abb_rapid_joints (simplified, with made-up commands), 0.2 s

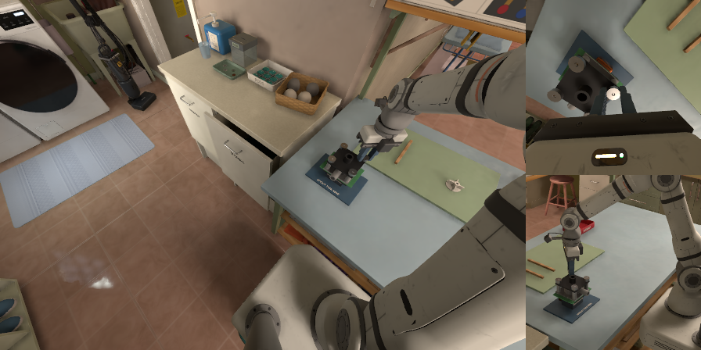R joints -27 17 110 0 53 -20, 481 215 131, 0 0 -100, 73 -68 0, 23. Torso joints 489. Base. Camera -26 198 626, 38 37 -85, 69 -72 0
MoveAbsJ [-27.1,17.3,110.1,-0.1,52.5,-19.6], v10, fine, tool0;
g_MoveTo 22.9;
Set_torso [489.0];
Set_base [0.0,0.0,0.0];

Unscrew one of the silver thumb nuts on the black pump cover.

MoveAbsJ [-26.8,17.3,110.0,0.5,52.8,-50.8], v20, fine, tool0;
g_MoveTo 19.6;
Set_base [0.1,0.0,0.0];
